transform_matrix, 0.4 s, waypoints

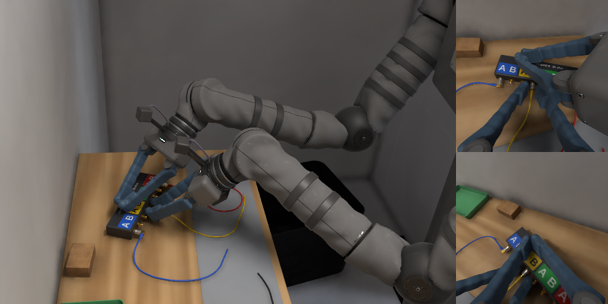R 694 -1 42, 58 49 -65, 65 -76 1, 0. L 633 -9 21, 71 -18 -68, -24 -97 0, 14. Camera 550 819 721, -5 -83 -56, -100 2 6
right matrix: 0.495 0.646 0.582 0.694 0.424 -0.764 0.486 -0.001 0.759 0.006 -0.652 0.042; gripper: 0.000
left matrix: 0.661 -0.235 0.712 0.633 -0.156 -0.972 -0.176 -0.009 0.734 0.005 -0.680 0.021; gripper: 0.014

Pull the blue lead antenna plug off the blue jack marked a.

right matrix: 0.509 0.648 0.567 0.693 0.434 -0.762 0.481 0.000 0.744 0.002 -0.669 0.020
left matrix: 0.665 -0.227 0.712 0.627 -0.142 -0.974 -0.178 -0.006 0.733 0.017 -0.680 0.033
